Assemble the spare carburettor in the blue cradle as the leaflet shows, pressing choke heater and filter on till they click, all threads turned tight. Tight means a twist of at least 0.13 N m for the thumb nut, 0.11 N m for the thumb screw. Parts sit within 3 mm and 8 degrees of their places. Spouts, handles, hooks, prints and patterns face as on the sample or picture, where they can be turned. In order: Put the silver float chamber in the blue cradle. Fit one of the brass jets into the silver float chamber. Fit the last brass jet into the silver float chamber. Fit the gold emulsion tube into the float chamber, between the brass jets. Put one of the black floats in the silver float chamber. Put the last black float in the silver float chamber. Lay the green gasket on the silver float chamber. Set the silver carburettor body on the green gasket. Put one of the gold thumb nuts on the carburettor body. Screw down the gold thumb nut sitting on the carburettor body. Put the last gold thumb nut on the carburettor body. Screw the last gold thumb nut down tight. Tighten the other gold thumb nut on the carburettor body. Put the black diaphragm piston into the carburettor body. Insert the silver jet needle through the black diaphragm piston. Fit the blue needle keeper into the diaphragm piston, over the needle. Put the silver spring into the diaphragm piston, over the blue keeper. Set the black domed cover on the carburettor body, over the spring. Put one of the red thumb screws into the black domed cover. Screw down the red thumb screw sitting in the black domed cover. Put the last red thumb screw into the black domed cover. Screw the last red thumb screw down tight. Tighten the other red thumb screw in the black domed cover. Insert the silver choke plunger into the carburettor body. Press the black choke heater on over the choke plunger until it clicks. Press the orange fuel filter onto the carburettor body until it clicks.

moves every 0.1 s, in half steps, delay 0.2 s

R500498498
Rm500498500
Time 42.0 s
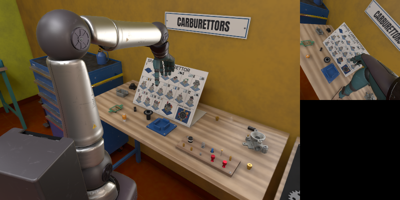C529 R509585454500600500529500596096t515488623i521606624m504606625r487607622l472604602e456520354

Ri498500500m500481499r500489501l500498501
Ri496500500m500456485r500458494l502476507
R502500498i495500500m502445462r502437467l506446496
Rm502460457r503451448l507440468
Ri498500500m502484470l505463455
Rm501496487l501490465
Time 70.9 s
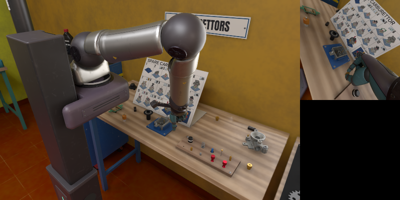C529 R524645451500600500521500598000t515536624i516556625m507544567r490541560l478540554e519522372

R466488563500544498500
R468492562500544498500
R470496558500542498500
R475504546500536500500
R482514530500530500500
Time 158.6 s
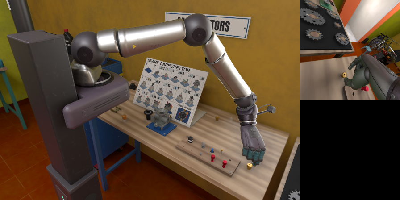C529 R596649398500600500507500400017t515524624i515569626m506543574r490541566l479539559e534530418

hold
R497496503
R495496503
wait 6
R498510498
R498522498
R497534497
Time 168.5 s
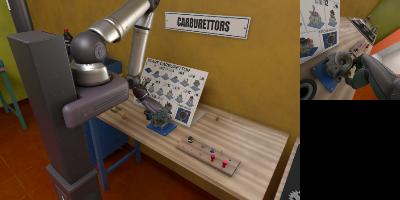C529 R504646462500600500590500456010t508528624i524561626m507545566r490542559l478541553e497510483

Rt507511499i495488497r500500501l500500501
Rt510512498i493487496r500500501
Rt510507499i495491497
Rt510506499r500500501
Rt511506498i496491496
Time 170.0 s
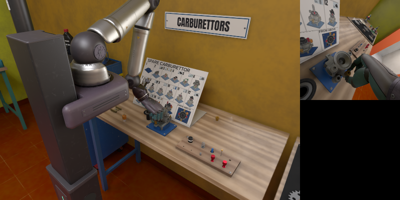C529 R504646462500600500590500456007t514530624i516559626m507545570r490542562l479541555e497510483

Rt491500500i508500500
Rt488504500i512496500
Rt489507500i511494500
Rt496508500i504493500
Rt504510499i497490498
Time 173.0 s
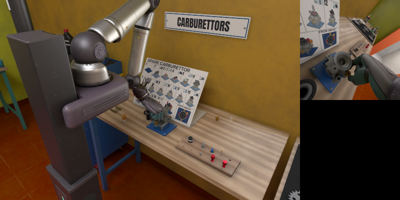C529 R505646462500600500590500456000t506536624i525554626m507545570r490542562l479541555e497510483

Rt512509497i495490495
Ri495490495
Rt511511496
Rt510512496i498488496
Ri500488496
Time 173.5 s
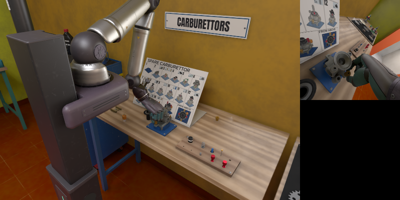C529 R504646462500600500590500456003t511533625i519557626m507545570r490542562l479541555e497510483

Rt504498500i498502500
Rt503495500i499505500
Ri500505500
Rt497498500i504503500
Rt490501500i509499500
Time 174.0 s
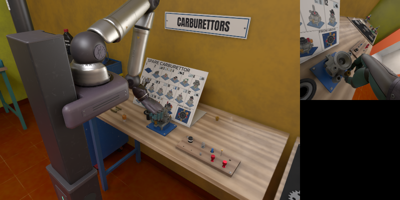C529 R504646462500600500590500456010t516528625i515561626m507545570r490542562l479541555e497510483

Rt487505500i512496500
Rt490507500i509494500
Rt498508499i503493499
Rt505510499i496489498
Rt509512498i493487496
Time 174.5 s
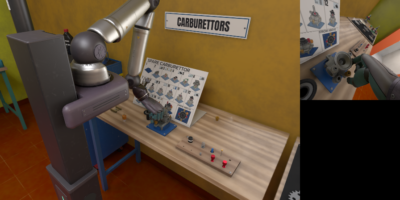C529 R504646462500600500590500456004t503532625i529558626m507545570r490542562l479541555e497510483

Rt511507499i495491497
hold
Ri496491496
Rt510508498i495491496
Rt511509497
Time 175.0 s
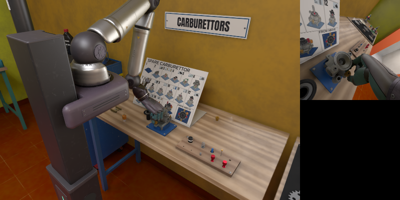C529 R504646462500600500590500456000t507535625i525555626m507545570r490542562l479541555e497510483

Ri495490495
Rt511511496
Ri497488495
Rt509513496
Rt504499500i499501500
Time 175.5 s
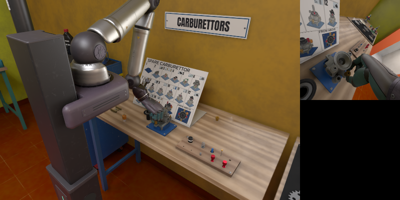C529 R504646462500600500590500456004t512532624i518557625m507545570r490542562l479541555e497510483

Rt503496500i499504500
Rt502495500i499505500
Rt499497500i502503500
Rt492500500i507501500
Rt488504500i512497500
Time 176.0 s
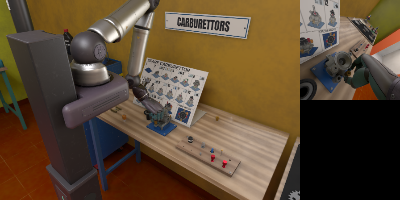C529 R504646462500600500590500456011t516527625i515562625m507545570r490542562l479541555e497510483

Rt488506500i511495500
Rt495507500i506493500
Rt503510499i499491498
Rt509512498i494487496
Rt509511498i493487496
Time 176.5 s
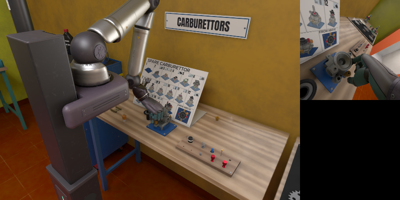C529 R505646462500600500590500456003t503533625i529557626m507545570r490542562l479541555e497510483

Rt510507499i495491497
Ri495491497
Rt511507498i495491496
Rt511508497
Rt511510496i495490495
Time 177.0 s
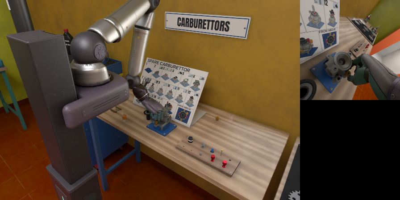C529 R505646462500600500590500456000t506535625i525555626m507545570r490542562l479541555e497510483

Rt511510496
Rt511511496i497489495
hold
Rt508513496i499488496
Rt504498500i498503500
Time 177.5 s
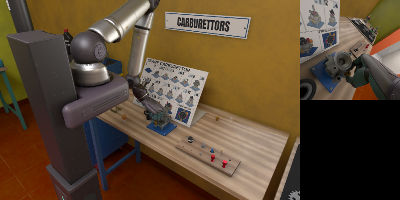C529 R504646462500600500590500456004t513532624i518557626m507545570r490542562l479541555e497510483

Rt503495500i498506500
Rt501496500i500505500
Rt495498500i505502500
Rt489502500i510498500
Rt487505500i512495500
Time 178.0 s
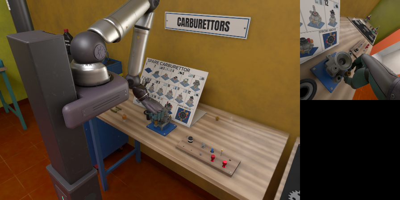C529 R504646463500600500590500456011t516527624i516562626m507545570r490542562l479541555e497510483

Rt491507500i508494500
Rt499509500i501492499
R500500498t507511499i496489497
Rt510512498i493487496
Rt511507499i495491497
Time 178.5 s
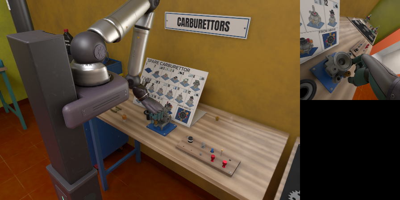C529 R505646462500600500590500456000t504536624i528555625m507545570r490542562l479541555e497510483

hold
Rt511506498i496491496
Rt511507498
Rt511508497i495490495
Rt511509497
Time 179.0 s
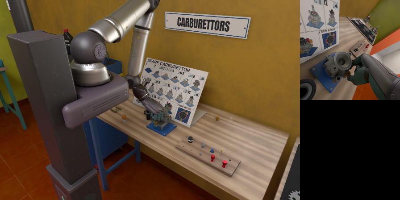C529 R505646462500600500590500456000t507536624i524555626m507545570r490542562l479541555e497510483

Rt511510496i496489495
Rt511512496
Ri499488496
Rt505498500i498502500
Rt505495500i499505500
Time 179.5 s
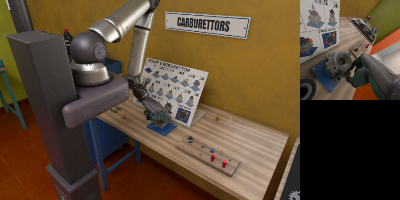C529 R504647462500600500590500456004t512532624i517557625m507545570r490542562l479541555e497510483

Rt503495500i499505500
Rt498498500i503503500
Rt491501500i508500500
Rt487504500i512496500
Rt489506500i511495500
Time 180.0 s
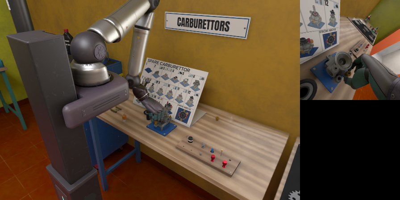C529 R504646462500600500590500456012t515527624i517562626m507545570r490542562l479541555e497510483

Rt496508500i504493500
Rt504510499i497490498
Rt509512498i493487496
Rt511507499
Rt510506499
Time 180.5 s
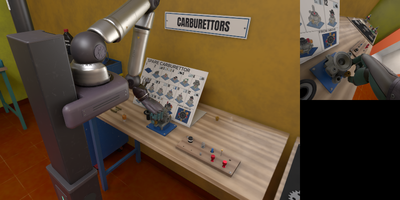C529 R504646462500600500590500456000t505536624i527554625m507545570r490542562l479541555e497510483

Rt511506499
Ri495491496
Rt511508497
Rt511509497i494490495
Rt511510496
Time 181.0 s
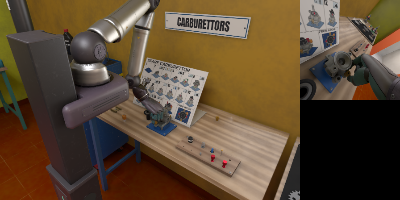C529 R504646462500600500590500456000t508535624i524556626m507545570r490542562l479541555e497510483

Rt511511496i497489495
Rt509513496i499488496
Rt505499500i498501500
Rt503497500i499504500
Rt503495500i499505500
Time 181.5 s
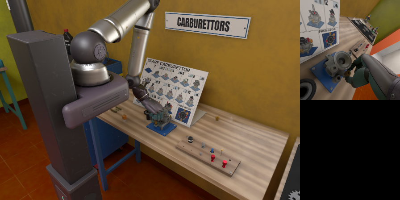C529 R504647462500600500590500456004t514532624i516557625m507545570r490542562l479541555e497510483

Rt500497500i501504500
Rt494499500i506501500
Rt488503500i511497500
Rt488506500i512494500
Rt493507500i507494500
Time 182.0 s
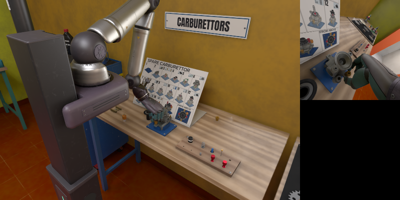C529 R504646462500600500590500456012t512527624i520562626m507545570r490542562l479541555e497510483

Rt501509499i500492498
Rt507511499i494488497
Rt509512498i493487496
Rt510507499i495491497
Rt511507499
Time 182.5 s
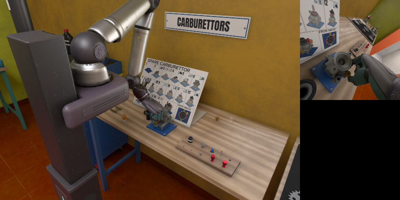C529 R505646462500600500590500456000t505536624i526554625m507545570r490542562l479541555e497510483

Rt511507498i496491496
Rt511508497i495491495
Rt511509497
Rt511510497i496489496
Ri497489496
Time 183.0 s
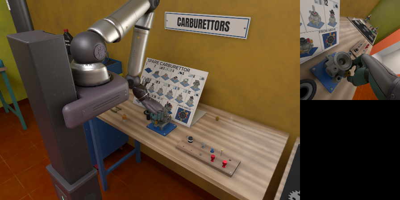C529 R504646462500600500590500456002t508534624i522556626m507545570r490542562l479541555e497510483

Rt510512496
hold
Rt504498500i498502500
Rt503495500i498505500
Ri499505500
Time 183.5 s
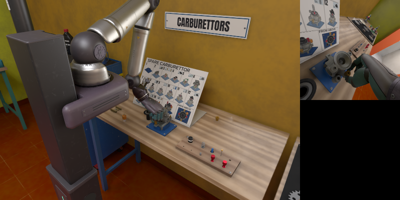C529 R504646462500600500590500456005t514531624i517558626m507545570r490542562l479541555e497510483

Rt497498500i504503500
Rt490501500i509499500
Rt487505500i512496500
Rt490507500i509494500
Rt498508499i503493499
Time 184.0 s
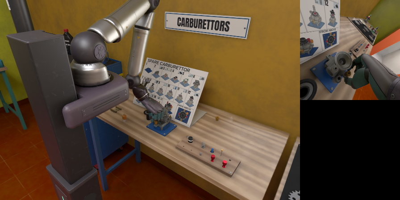C529 R504646462500600500590500456011t509528625i522561626m507545570r490542562l479541555e497510483

R500500498t505511499i496489498
Rt510512498i494487496
Rt511507499i495491497
hold
Ri495491496
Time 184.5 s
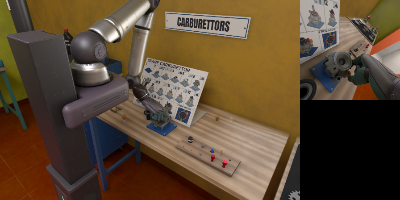C529 R504647462500600500590500456000t505537624i527554626m507545570r490542562l479541555e497510483

Rt510508498i495491496
Rt511509497i495490495
Rt511510496i495490495
Rt511511496
Rt510512496i497488495
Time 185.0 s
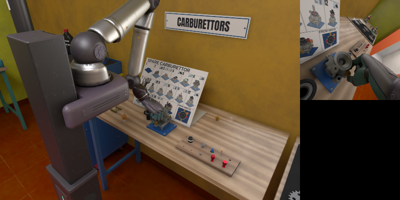C529 R504647462500600500590500456002t508534625i522556626m507545570r490542562l479541555e497510483

Rt509513496i499488496
Rt505499500i499501500
Rt503496500i499504500
Rt503495500i500505500
Rt499497500i502503500
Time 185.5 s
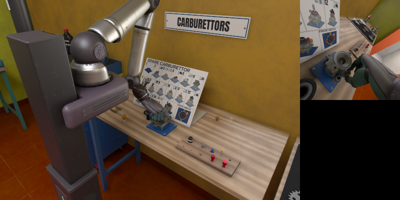C529 R504647462500600500590500456005t515531624i516558626m507545570r490542562l479541555e497510483

Rt492500500i507501500
Rt487504500i511497500
Rt488506500i511494500
Rt495507500i506493500
Rt503509499i499491498
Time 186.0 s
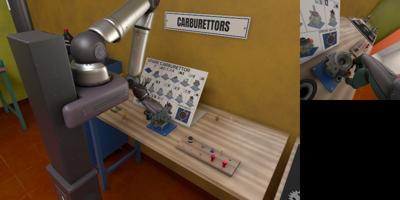C529 R504647462500600500590500456009t506529625i525561626m507545570r490542562l479541555e497510483

Rt509512498i494487496
Rt509511498i493488496
Rt510507499i495491497
Rt510507499
Rt511508498i496491496
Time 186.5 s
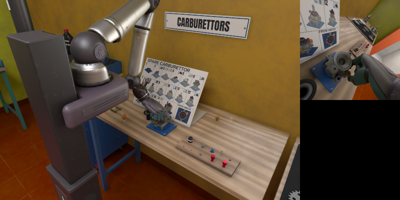C529 R505647462500600500590500456000t506536624i526554626m507545570r490542562l479541555e497510483

Rt511508497i495491495
Rt511509497i494490495
Rt511510496
Rt511512496i497489495
Ri499488496
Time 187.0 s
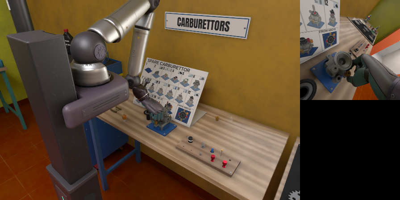C529 R504647462500600500590500456003t510533624i520557626m507545570r490542562l479541555e497510483

hold
Rt504498500i499503500
Rt503495500i499505500
Rt501495500i500505500
Rt495498500i504502500
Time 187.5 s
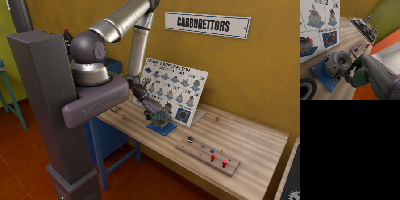C529 R504647462500600500590500456007t515530625i516559626m507545570r490542562l479541555e497510483

Rt489502500i510498500
Rt487506500i512495500
Rt491507500i508494500
Rt499509500i501492499
Rt507511499i495488497
